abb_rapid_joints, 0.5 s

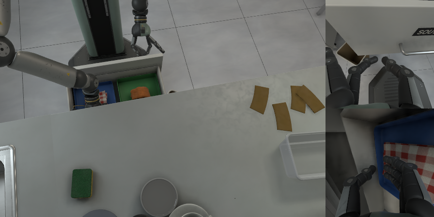R joints 69 15 -131 88 -22 -60 -31, 555 -80 619, 69 -3 -72, -72 -1 -69, 17, tips 0 -18 145, 23 17 146, 0 17 147, -23 16 146. L joints -27 46 -77 116 68 -16 109, 203 181 645, 76 -10 -64, -13 -99 0, 8, tips 0 14 145, 23 -103 129, 0 -12 146, -23 -103 129. Torso joints 685. Base. Camera 927 49 1786, -34 14 -93, 21 98 7
T_ROB_R: MoveAbsJ [69.5,14.6,-131.3,88.0,-21.8,-59.8,-31.3], vmax, fine, tool0;
T_ROB_R: g_MoveTo 17.1;
T_ROB_R: Set_thumb [0.0,-18.1,145.0];
T_ROB_R: Set_index [23.0,16.5,146.5];
T_ROB_R: Set_middle [0.0,16.7,146.9];
T_ROB_R: Set_ring [-23.0,16.4,146.4];
T_ROB_L: MoveAbsJ [-27.1,46.3,-76.9,115.8,68.0,-15.6,108.6], vmax, fine, tool0;
T_ROB_L: g_MoveTo 7.7;
T_ROB_L: Set_thumb [0.0,13.7,145.3];
T_ROB_L: Set_index [23.0,-102.7,129.2];
T_ROB_L: Set_middle [0.0,-11.7,146.4];
T_ROB_L: Set_ring [-23.0,-102.7,128.8];
Set_torso [685.2];
Set_base [0.0,0.0,0.0];

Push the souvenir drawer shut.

T_ROB_R: MoveAbsJ [66.1,25.3,-111.4,106.0,-51.5,-62.3,-22.2], vmax, fine, tool0;
T_ROB_R: g_MoveTo 21.8;
T_ROB_R: Set_thumb [0.0,-20.1,145.0];
T_ROB_R: Set_index [23.0,18.5,146.5];
T_ROB_R: Set_middle [0.0,18.7,146.9];
T_ROB_R: Set_ring [-23.0,18.4,146.4];
T_ROB_L: MoveAbsJ [-27.0,46.3,-76.9,115.6,67.9,-15.6,108.8], vmax, fine, tool0;
T_ROB_L: g_MoveTo 7.8;
T_ROB_L: Set_thumb [0.0,13.6,145.4];
T_ROB_L: Set_index [23.0,-102.8,128.6];
T_ROB_L: Set_middle [0.0,-12.1,146.2];
T_ROB_L: Set_ring [-23.0,-102.9,128.5];
Set_torso [686.2];
